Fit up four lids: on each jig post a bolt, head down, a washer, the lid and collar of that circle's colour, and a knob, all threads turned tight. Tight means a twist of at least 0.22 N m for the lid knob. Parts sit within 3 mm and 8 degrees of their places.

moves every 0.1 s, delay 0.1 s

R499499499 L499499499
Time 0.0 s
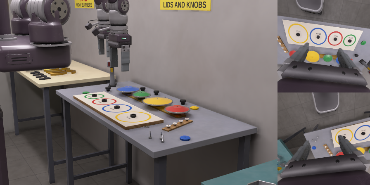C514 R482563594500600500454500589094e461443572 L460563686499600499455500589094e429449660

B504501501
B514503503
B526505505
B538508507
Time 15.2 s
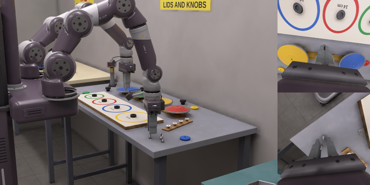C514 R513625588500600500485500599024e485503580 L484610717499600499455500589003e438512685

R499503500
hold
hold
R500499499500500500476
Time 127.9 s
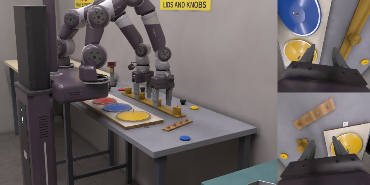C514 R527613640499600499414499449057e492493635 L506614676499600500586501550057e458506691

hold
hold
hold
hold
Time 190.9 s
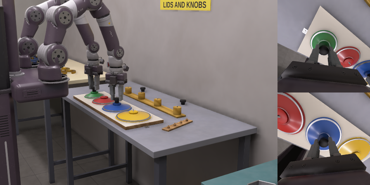C514 R473617682500600500599500485031e447498661 L438617742499600500589501455031e406499730

R500500500
hold
R500500500500500499511 L500500500500500499511
hold
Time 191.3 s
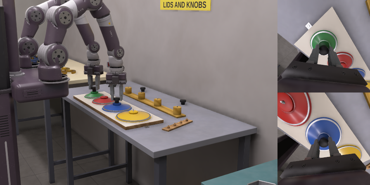C514 R473617682500600500600500496031e448498661 L438617742499600500594501466031e406499730

R500500500500494500500 L500500500500498499500
R499500499500476500500 L499499499500491499500
R498500499500459500500 L499499499500485500500
R499499499499453500500 L499499500500484500500
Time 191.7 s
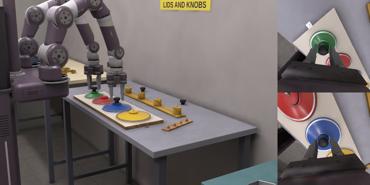C514 R473617682500600500598500521042e448498662 L438617742500600500597500475042e406499730

R499499500499452500500 L499500500500483500500
R499500500500451500500 L499500500500483500500
R499500499500451500500 L500499499500483500500
R500500499500452500500 L500499499500483500500
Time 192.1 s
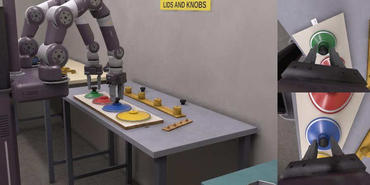C514 R473617682500600500557500582042e447498662 L438617742500600500600500500042e406499730

R500499500500452500500 L499500500500483500500
R499499500500452500500 L499500500500483500500
R499500500500452500500 L499500500500484500500
R499500500499451500500 L499499499500484500500
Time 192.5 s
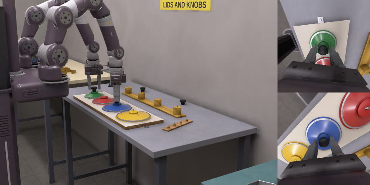C514 R473617682500600500487500599042e448498662 L438617742500600500596500527042e406499730

R499499499499452500500 L499499499500483500500
R499499499500452500500 L499499500500483500500
R500500500500452500500 L500500500500484500500
R500500500500451500500 L500500500500483500500
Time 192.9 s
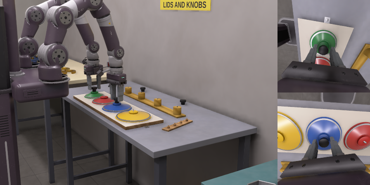C514 R473617682500600500423500564042e448498662 L438617742500600500586500550042e406499730

R499497500500458500500 L499499500500485500483
R499490499500477499500
R502484498500493500540 L499499499500498500500
R514480495500499501540
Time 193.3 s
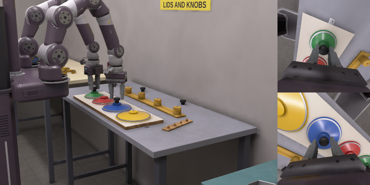C514 R474615682500600500402500521042e447496661 L438617742500600500577500564032e406499730

R521482499500500502540
R515490522501500503513 L499500499500501500492
R504497544501500504500
R493499553500500503500
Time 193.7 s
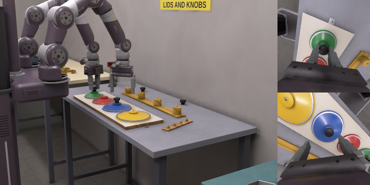C514 R480609688496600501402496520094e448495660 L438617742500600500577500564031e406499730

R486500555
R482502554501500501500
R480505553502500502500
R480509552
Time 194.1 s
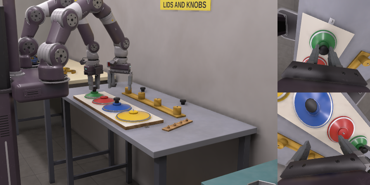C514 R474610711494600500402494520094e447501673 L438617742500600500577500564031e406499730

R480515550501500501500
R481522546
R484527537502500501500
R489528523
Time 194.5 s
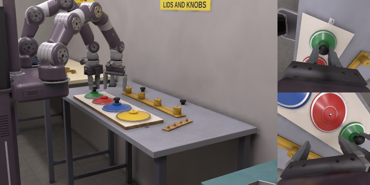C514 R466618732492600500402492519094e444511687 L438617742500600500577500564031e406499730

R494525510
R497518503
R499512500
R499507499
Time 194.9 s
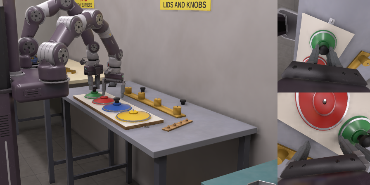C514 R464627737491600501402491519094e445520693 L438617742500600500577500564031e406499730

R500506499
hold
L499499500499499500500
hold
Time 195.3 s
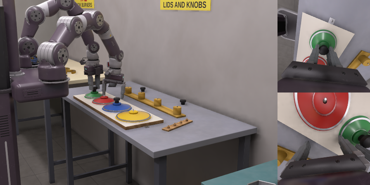C514 R464628737490599502402489519094e445521693 L438617741500600500577500564031e406499729

hold
L499499500500510500500
L499499500500520500500
L499500500500525500500
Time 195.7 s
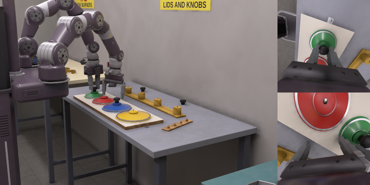C514 R464628736489599502402489519094e446521693 L438617741500600500582500557031e406499730

R500500500500500500500 L500500500500497500500
hold
R500499500
hold
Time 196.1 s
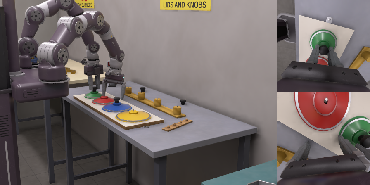C514 R464628737488599502402488518094e446521693 L439617741500600500583500555031e406499730

hold
L499500500501500500514
hold
hold
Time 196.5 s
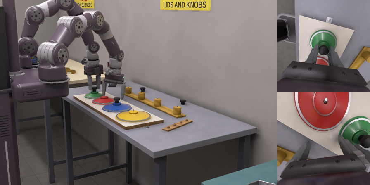C514 R464628737489599502402489519094e446521693 L438617741500600500584500555046e406499729

L500499500
L500498500
R499493499 L500492499
R499484499500500500460 L500485499500500500540
R500475495500500500460 L500485499500499500540
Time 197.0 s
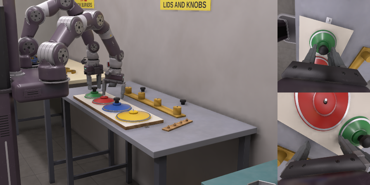C514 R464627737489599502402489519094e445520692 L439616742500600500583500555045e405498729

R503470489500500499460 L501488500500498500531
R507469476500499499488 L504490500499495500500
R511472464500498499500 L509492500499492500500
R513480456499498499500 L513494499500490500500
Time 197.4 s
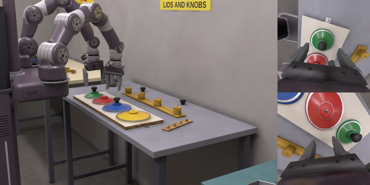C514 R466615731490599503402490518052e444510686 L440610742500600500581500558094e402495728

R514488451499497498500 L516496496500489500500
R513494449499497498500 L520498492500488500500
R512498448499497498500 L525499487499486500500
R509499450499496497500 L530499480499485500500
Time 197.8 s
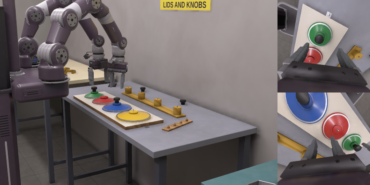C514 R472609711492600502401492514046e445500673 L447609740500600500570500571094e406497727

R507500452498496497500 L535499474499484500500
R503500459498497497500 L537500469499484500500
R500501467499497497500 L538502466499486500500
R497503476499496498500 L536505465499488500500
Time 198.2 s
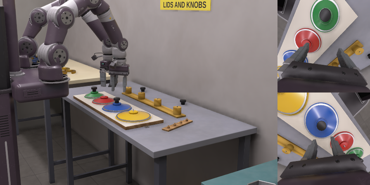C514 R475608691496600501401496509046e445495663 L462609730499600499551502586094e414502722

R495505482499497498500 L535510466499488500500
R494510487499498498500 L531519469500490499500
R495514491499498498500 L525527473500493499500
R496514495 L515528483499496499500
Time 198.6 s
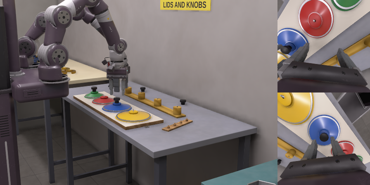C514 R474611683500600501400499505046e445494659 L478614715498600499534502594094e425513715

R497511498 L507524492499498499500
R498507500 L502518498
R499503500500500500479 L499513500
L499508501
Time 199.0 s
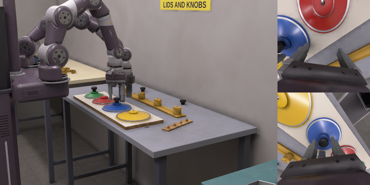C514 R473617681500600500400500504046e447497661 L483625710498600498530502595094e430522712

L499505500
hold
hold
R499500501500500500492
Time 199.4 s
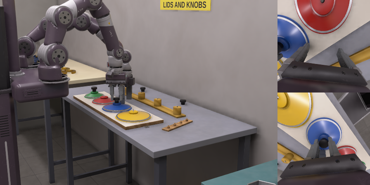C514 R473617681500600500400500504031e447497661 L483626710499600497531504595094e431523713

hold
hold
R499500501500511500500
R499500501500522500500
R499499500500527500500 L497504501
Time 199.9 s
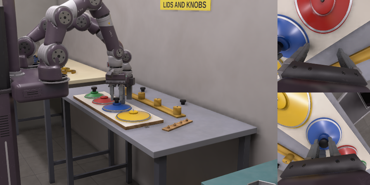C514 R473617681500600500401500510031e447497661 L483626710499600496531504595094e431524713

R499499500500498500500 L499499500500500500500
hold
hold
hold
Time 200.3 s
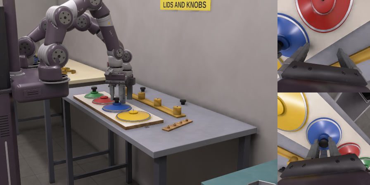C514 R473617681500600500402500517031e447497661 L483626710499600496530505595094e431524713

hold
R499499500500500500515
hold
hold
